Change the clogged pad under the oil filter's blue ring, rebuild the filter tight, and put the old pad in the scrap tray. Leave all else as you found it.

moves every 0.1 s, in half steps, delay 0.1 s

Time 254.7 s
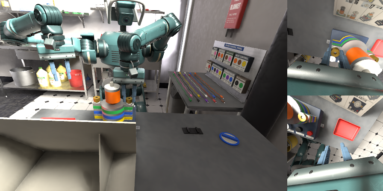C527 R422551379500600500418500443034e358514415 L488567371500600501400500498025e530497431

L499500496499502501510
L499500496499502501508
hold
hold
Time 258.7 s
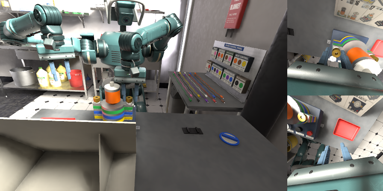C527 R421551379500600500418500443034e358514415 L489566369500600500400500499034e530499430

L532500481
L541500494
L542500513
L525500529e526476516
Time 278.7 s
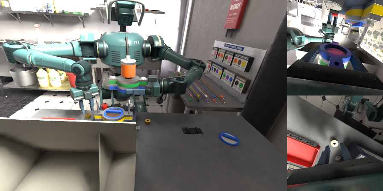C527 R436594394500600500579500561034e363529407 L487557387400504499501501400093e583551452

R558410492500594500500e552458462 L548496548
R567418492500606500500e562456461 L547498547
R568428488500612500500e565456464 L541498541
R568436482500614500500e566458468 L532496533
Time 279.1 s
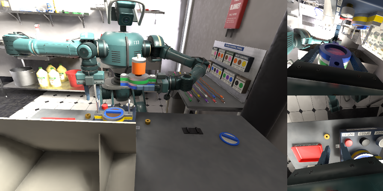C527 R448576392499600500600501498034e375520399 L497557397400504499501501400093e590549463

R566450471499616499500e569460474 L521496522
R564468457499616499500e564468478 L508498509
R561486440499614499500e566476479
R557500427500612500500
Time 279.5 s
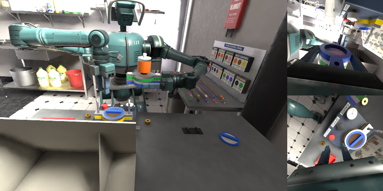C527 R462566385500600500566501425034e389513394 L500557401400504499501501400093e592549466

R549506429500600500500
R539510442499580499500
R525508463497552500500
R509504483497524500500
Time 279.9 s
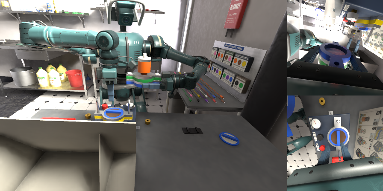C527 R472568372500600501507501400034e399512391 L500557401400504499501501400093e592549466

hold
hold
hold
hold
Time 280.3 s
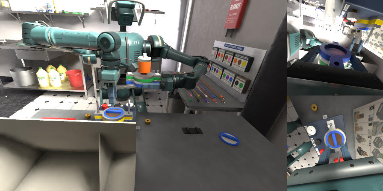C527 R472568370500600500501500400034e399512391 L500557401400504499501501400093e592549466

R500516500500500500500
R500534500
R500548500
R500550500500502500500
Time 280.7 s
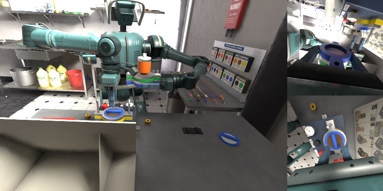C527 R472574370500600500501500400034e399515390 L500557401400504499501501400093e592549466

R500546500
R500536500
R500520500
hold
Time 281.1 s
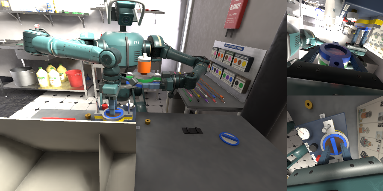C527 R472582370499600500500500400034e400519389 L500557401400504499501501400093e592549466

hold
hold
hold
R500498503
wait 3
R500500500500500500466
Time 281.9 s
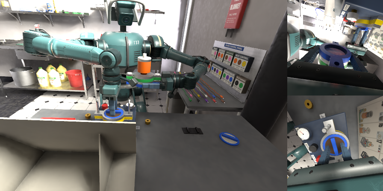C527 R472581371500600500500500400034e400519389 L500557401400504499501501400093e592549466

hold
hold
hold
hold
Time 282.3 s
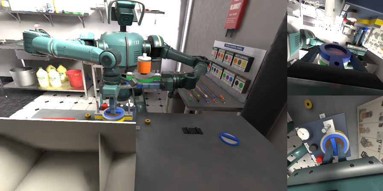C527 R472581370500600500500500400012e400519389 L500557401400504499501501400093e592549466

hold
R500488503
R497470506
R484460524500504500500
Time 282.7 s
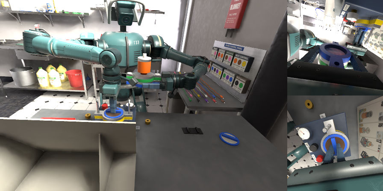C527 R472578371500600500500500400011e399517390 L500557401400504499501501400093e592549466

R462464555500510500500e451474518
R441474583500514500500e431478526
R432480597500518500500e423484532
R420490587500520500500e415496539
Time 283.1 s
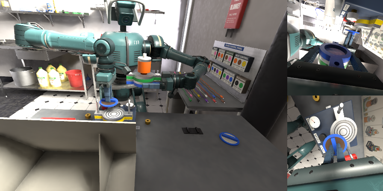C527 R461573386500600500491500400011e387513395 L500557401400504499501501400093e592549466

R405500562501522501500
R393514527503524500500
R392526484503524500500
R395534453501522501500
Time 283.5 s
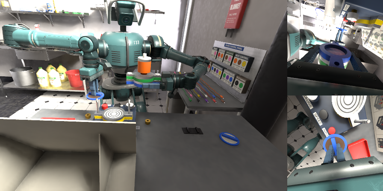C527 R441575392501600500475500403011e367518405 L500557401400504499501501400093e592549466

R399536439501520501500
R400536435500518500500
R402538433499518501500e453524547
R408542438499516501500
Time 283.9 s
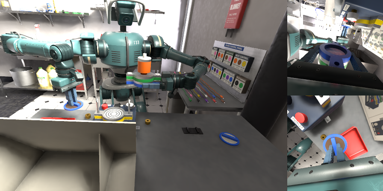C527 R420582378500600501462501408011e355525415 L500557401400504499501501400093e592549466

R420548444499514501500
R439552459500512500500
R468548478
R490534493
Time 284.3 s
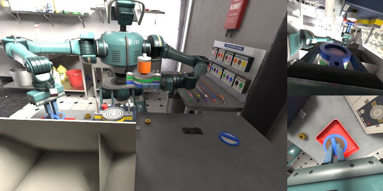C527 R407593369500600501455501411011e352529419 L500557401400504499501501400093e592549466

R500516500
hold
hold
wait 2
R500516500
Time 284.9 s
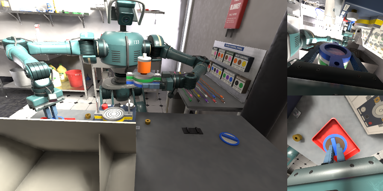C527 R407595369500600501455501411011e352529419 L500557401400504499501501400093e592549466

R500532500
R499540501
R499536501
R499530499
